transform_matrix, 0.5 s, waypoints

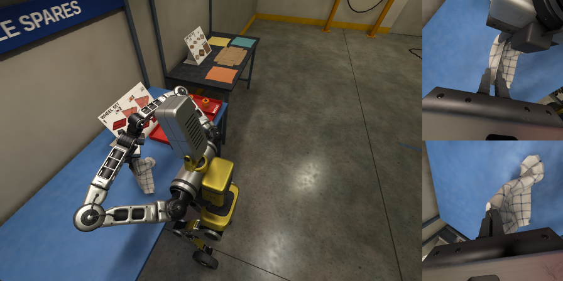R 429 22 194, 29 31 -91, -70 -58 -42, 3. L 371 93 242, 41 -11 -90, -74 -62 -26, 11. Base. Camera -219 475 1005, 25 -63 -74, -93 -37 0
right matrix: 0.656 -0.697 0.290 0.429 -0.754 -0.582 0.306 0.022 -0.045 -0.419 -0.907 0.194; gripper: 0.003
left matrix: 0.531 -0.740 0.413 0.371 -0.779 -0.618 -0.107 0.093 0.334 -0.265 -0.905 0.242; gripper: 0.011
base: 0.000 0.000 0.000

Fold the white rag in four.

right matrix: 0.654 -0.707 0.270 0.459 -0.755 -0.587 0.292 0.045 -0.048 -0.394 -0.918 0.158; gripper: 0.002
left matrix: 0.549 -0.746 0.377 0.400 -0.771 -0.626 -0.115 0.118 0.322 -0.227 -0.919 0.207; gripper: 0.006
